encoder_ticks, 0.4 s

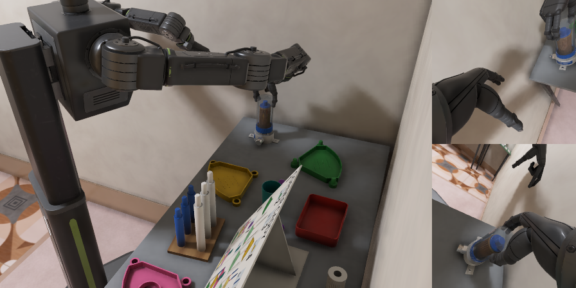R joints 79 19 -95 47 127 -69 -86, 598 -84 154, 0 1 -100, -20 98 1, 55, tips 14 6 104, 20 74 105, 5 73 105, -8 35 47, -18 36 43. L joints 70 50 -81 124 40 -81 75, 494 148 217, 0 0 -100, -100 -1 0, 81, tips 13 11 103, 20 -89 104, 5 -89 105, -9 -34 56, -18 -32 50. Torso joints 804. Base. Camera -228 -1019 810, 46 69 -55, 82 -57 -3
2943,2268,965,2577,3492,1262,1072,55,14,6,104,20,74,105,5,73,105,-8,35,47,-18,36,43,2842,2621,1130,3457,2502,1127,2899,81,13,11,103,20,-89,104,5,-89,105,-9,-34,56,-18,-32,50,804,0,0,2048

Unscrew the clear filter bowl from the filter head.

3054,2400,766,2924,3291,1691,1777,68,14,-1,104,20,80,105,5,81,105,-8,34,50,-18,35,46,2841,2622,1130,3456,2502,1129,2899,81,13,10,103,20,-89,104,5,-89,105,-9,-34,55,-17,-32,50,805,0,0,2048
